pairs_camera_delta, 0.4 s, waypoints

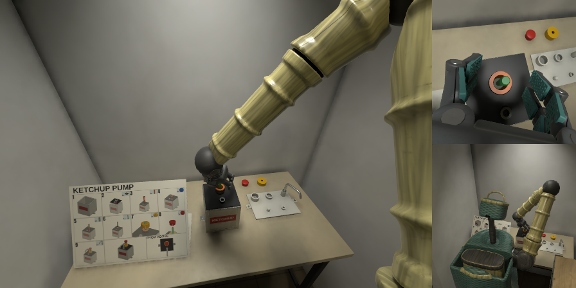R 17 155 674, 16 45 88, 95 16 -26, 76. Camera 695, 0 -86 -51

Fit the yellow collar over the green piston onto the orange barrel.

position x=-1 y=-35 z=-30 rotation rx=-0.7 ry=-0.7 rz=-0.4
